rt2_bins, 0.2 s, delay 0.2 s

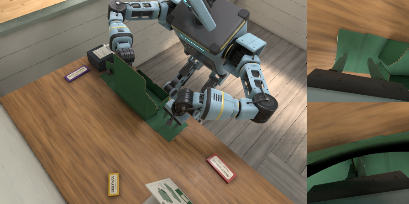R 568 -110 16, 11 0 -99, 1 -100 0, 2. L 542 220 41, 3 -17 -98, 3 -98 18, 60. Base. Camera 1018 525 939, -44 -40 -81, -73 67 7

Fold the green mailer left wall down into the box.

0 128 128 128 128 128 128 255 127 130 117 130 129 129 116 128 128 128
